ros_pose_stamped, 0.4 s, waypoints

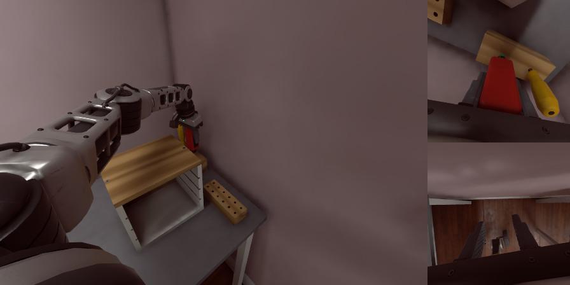R 367 -241 1089, 30 0 -95, 0 -100 0, 45. L 557 533 929, 16 0 -99, -1 100 0, 42. Base. Head 39 35. Camera 108 55 1361, 64 51 -58, 63 -78 0
right_pose: {position: {x: 0.3673, y: -0.2409, z: 1.0891}, orientation: {x: -0.988, y: -0.002, z: -0.152, w: 0.001}}
right_gripper: {position: 0.0448}
left_pose: {position: {x: 0.5566, y: 0.5328, z: 0.9292}, orientation: {x: -0.004, y: 0.997, z: -0.002, w: 0.082}}
left_gripper: {position: 0.0418}
base: {forward: 0.0000, left: 0.0000, turn_left: 0.000}
head: {pan: 0.679, tilt: 0.613}

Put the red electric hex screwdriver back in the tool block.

right_pose: {position: {x: 0.3674, y: -0.2408, z: 1.0893}, orientation: {x: -0.988, y: -0.002, z: -0.152, w: 0.001}}
left_pose: {position: {x: 0.5567, y: 0.5333, z: 0.9292}, orientation: {x: -0.004, y: 0.997, z: -0.003, w: 0.082}}
left_gripper: {position: 0.0698}
base: {forward: 0.0000, left: -0.0001, turn_left: 0.000}
head: {pan: 0.677, tilt: 0.613}
